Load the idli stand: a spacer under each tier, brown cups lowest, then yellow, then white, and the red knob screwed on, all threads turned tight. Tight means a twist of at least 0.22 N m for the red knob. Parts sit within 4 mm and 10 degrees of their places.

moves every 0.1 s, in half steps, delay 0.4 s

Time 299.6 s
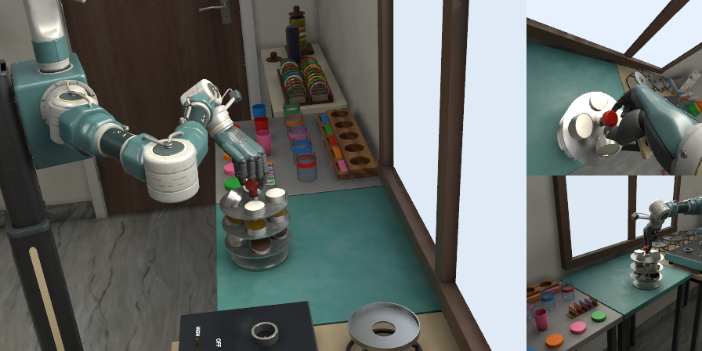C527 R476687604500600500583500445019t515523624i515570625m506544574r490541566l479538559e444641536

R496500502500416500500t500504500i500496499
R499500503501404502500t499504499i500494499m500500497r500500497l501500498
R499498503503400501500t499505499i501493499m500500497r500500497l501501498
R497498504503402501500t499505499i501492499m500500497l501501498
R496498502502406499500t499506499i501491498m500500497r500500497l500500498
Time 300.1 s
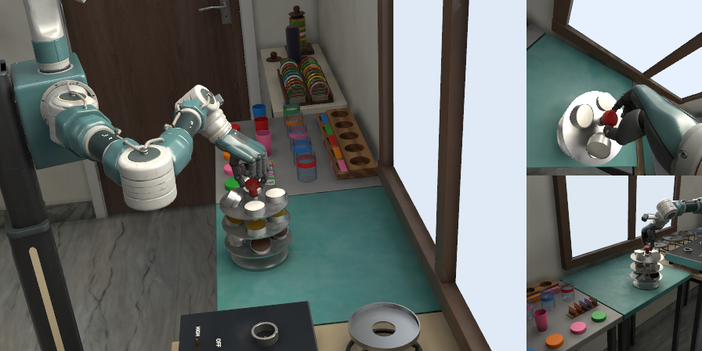C527 R477687604500600499599500486017t516524624i515569625m506544572r490541564l479539558e435640528

R497498504502406499500t499507499i501490498m500500497l500500498
R496498502502408499500m500500497r500501497l500500498
R496498502501408502500i502491498m500500497l500501498
R496498502501404502500l500501498
R497498504501398502500m500501498r499501498
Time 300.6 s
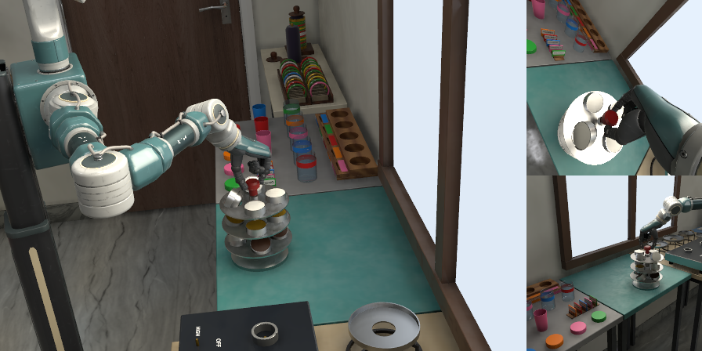C527 R477687604500600498577501564016t515525624i514569626m506544567r490541560l479540554e417636518

R495498503500390500500e568510534
R495498503498384501500
R495498503498380501500
R495500503498380501500e585514564
R494498501500384500500
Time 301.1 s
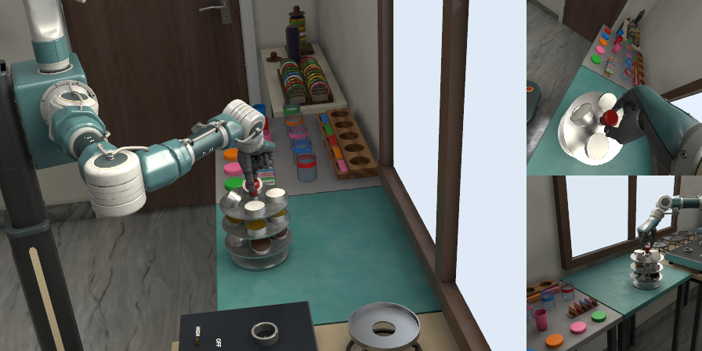C527 R477686604500600499505501600016t515525624i515569626m506544564r490542557l478541552e422637520

R494498501498390501500
R494500501498402501500e556506559
R496498500498418501500
R496498500498438501500
R496500500498456501500t502508498r500501499l500501499
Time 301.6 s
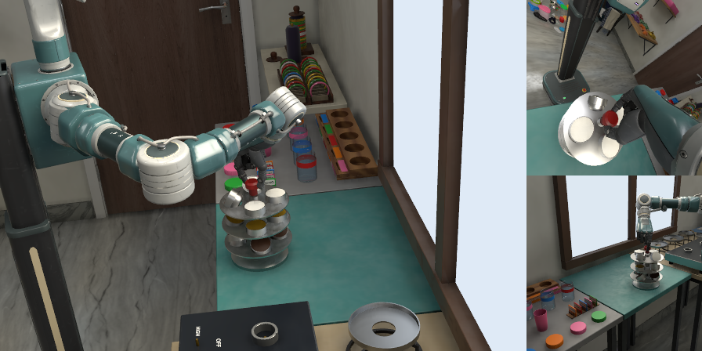C527 R477686604501600500419501558017t514525624i515568625m506545563r490542556l478541551e442640534

R496500500500474500500
hold
hold
R498498501t501507499i501494499
R498498501499504498500t500503500i500497500
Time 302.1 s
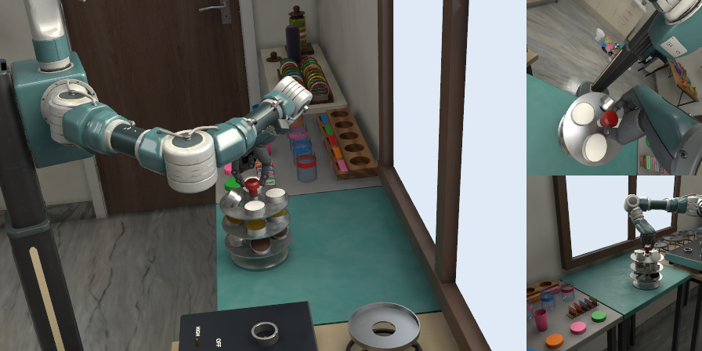C527 R476687604500600499400500504017t515524624i515567625m506545563r490543556l478542551e452641545

R498498501499526498500t500499500i500501500
R497498499500552500500e478494471
R499500498500584500500t500498500i500502500
R500498500502606499500t500498500i500502500
R498498501502616499500t500496500i500505500m500500501r500500501
R498498501502618499500i500505500m500499505r500499502l500499501
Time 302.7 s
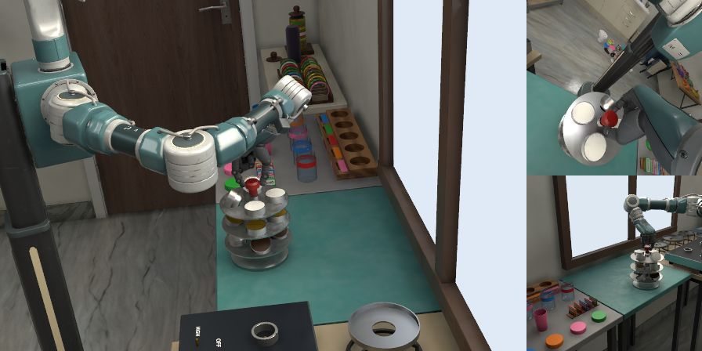C527 R476686605501600499400501507018t515523625i515568626m506545563r490543555l478542550e452642545

R498498501502620499500m500500506r500498506l500499504
R498498501501620497500m500500506r500499504l501498507
R498498501501616497500m500500506r500499506
R498498501502610499500m500499505r500499505l500500502
R499498503502604499500r500499505l500500502
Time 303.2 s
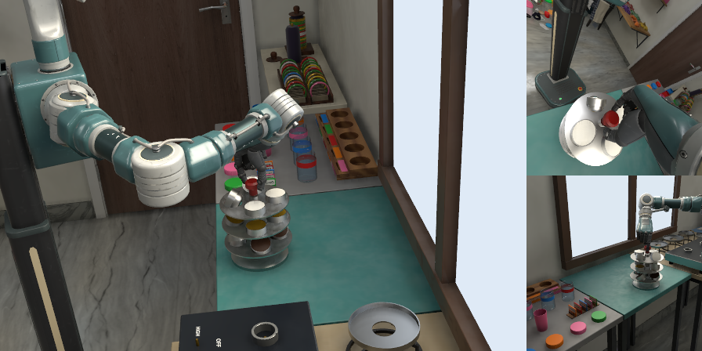C527 R476687604500600499440501580025t514519624i515574626m506544565r490543556l478542551e438640530

R497498504502596499500r500500502
R496498502501592497500r500500501
R496500500500592500500
R496500502500592500500l501499501
R499500503500594500500
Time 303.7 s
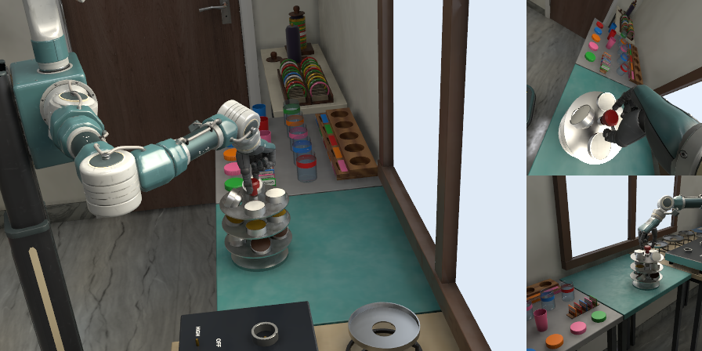C527 R477686604500600499533501594026t514518624i515575626m506543574r490540565l478540557e419636519

R499498503499600498500
R498498501499606498500
R498498501499612498500e599514559
R498498501499610498500t501505500i500495500
R498496501497594499500i500494500
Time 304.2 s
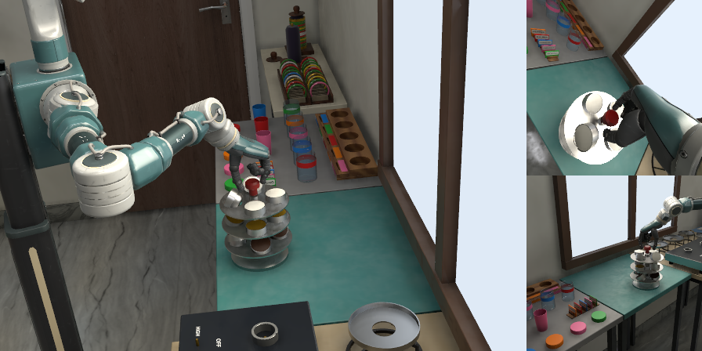C527 R476687604499600499590501543026t514518624i515575626m506543574r490540566l479539559e419636519

R496500500498566501500t501505500i500494500
R496500500498536501500t500504500i500494500
R497498499498510501500t500504500i500494500
R498498501498490501500t500499500i500496500
R498500501498474501500t500504499i500495498
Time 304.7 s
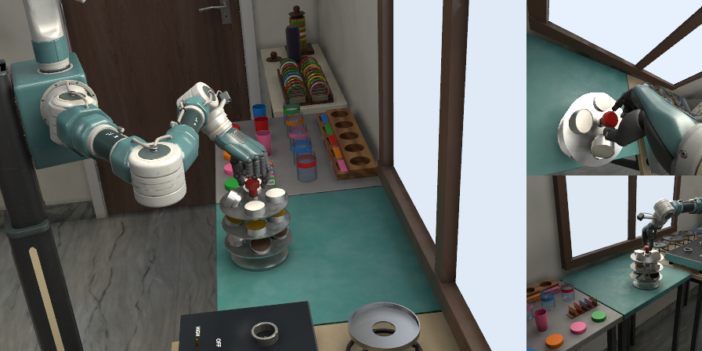C527 R477686604501600500590500457021t515521624i515572626m506543574r490540566l479539559e440640533

R496500502500458500500t500510498i501491497m500500497r500500497l500500498
R496500502500444500500l501500497
R496498502500430500500m500500497r500500497
R496498502500416500500i501491498m500500497r500500497l501501497
R496498502500404500500m500500497r500500497
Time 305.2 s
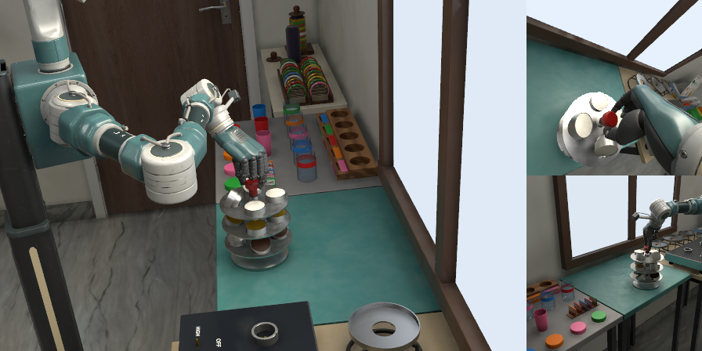C527 R477686604500600499587500450018t515522625i515567626m507543574r490540566l479539559e443641535

R496498502502398499500m500500497r500500497l500500498
R498498501503400501500i502490498m500500497r500500497l500500498
R498498501503404501500
R499498503502408499500m500500497r500501497l500501498
R497498504502408499500
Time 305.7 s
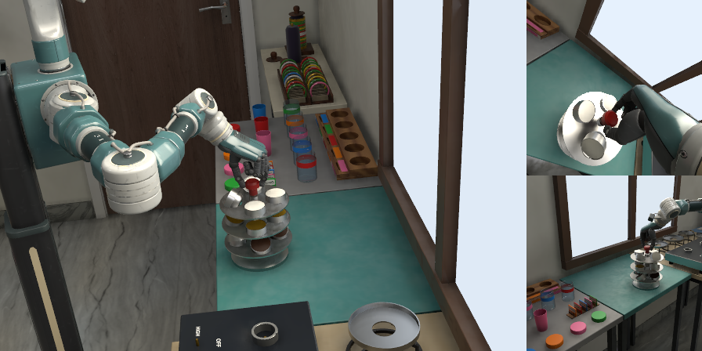C527 R477686604500600499599500511016t516524624i515568625m507543569r490540561l479540555e426638523

R496498502500408500500
R496498502501404502500t498507498m500501498r500501499l500501499
R496498502501398502500
R496498502501390502500e568512534
R496498502498384501500r499502499
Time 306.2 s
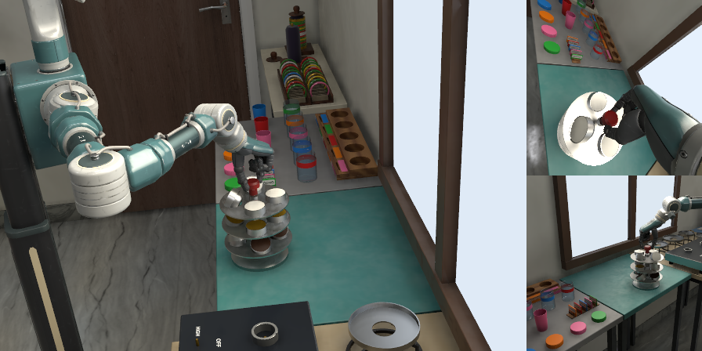C527 R477686604501600499560500580016t516525624i515568626m507544565r490541557l479540552e416636518

R496498502497380499500e589508557
R495498503500380500500
R496498502500384500500
R496498502498390501500
R496498502497402499500
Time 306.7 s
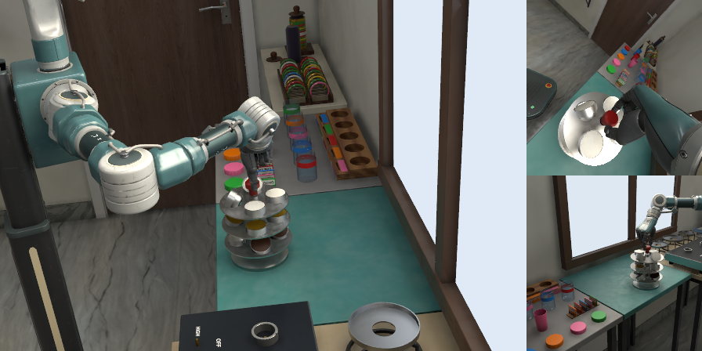C527 R477686604500600500475500597016t515525624i515568626m507545563r490542556l478541551e429638525

R496498502497418499500
R496498500498438501500t501508499e530496536
R496500500498456501500
R498500501500476500500
R498500501499490498500
